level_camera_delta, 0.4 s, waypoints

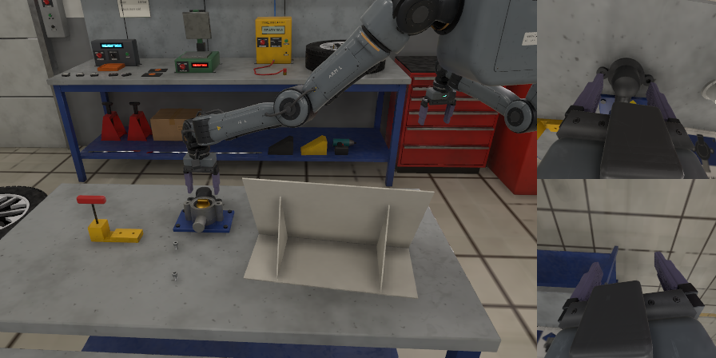R 625 533 1475, -3 100 9, 99 1 17, 94. L -225 641 1155, 1 100 0, 99 -1 -14, 78. Base. Camera 1554, -1 47 89, 100 2 0

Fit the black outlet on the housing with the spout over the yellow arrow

R500500500 L499523500500500500500 B500500500
